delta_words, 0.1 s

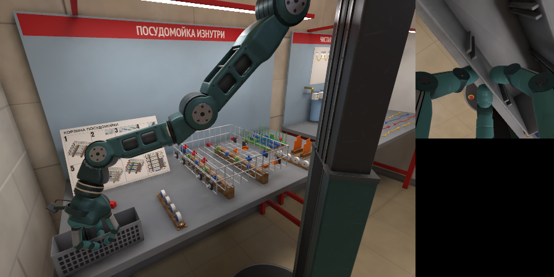R -304 436 419, 0 100 10, 50 -8 86, 14, tips 0 -16 151, 13 8 151, -12 7 151. Base. Camera 505, -1 34 94, 100 4 0

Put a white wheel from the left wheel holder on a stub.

R right 0 tipaway 0 open 15t500494501i506504501m493504502 B500500500
